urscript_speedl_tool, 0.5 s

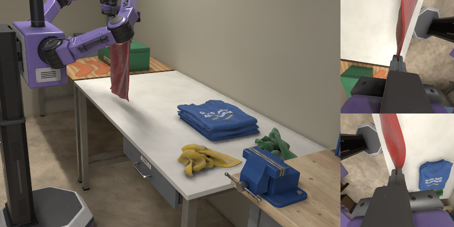R -186 358 1897, -1 100 0, 87 1 49, 4. L -305 356 2114, -1 100 -1, -87 -1 -49, 3. Base. Camera 1546, 2 37 93, 100 -5 0

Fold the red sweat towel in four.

speedl(in_tool([-0.001, -0.001, -0.001, 0.00, 0.00, 0.00]), a=5) # right
rq_move(255) # right
speedl(in_tool([0.000, 0.000, 0.000, 0.00, 0.00, 0.00]), a=5) # left
rq_move(248) # left
set_base([0.000, 0.000, 0.002])
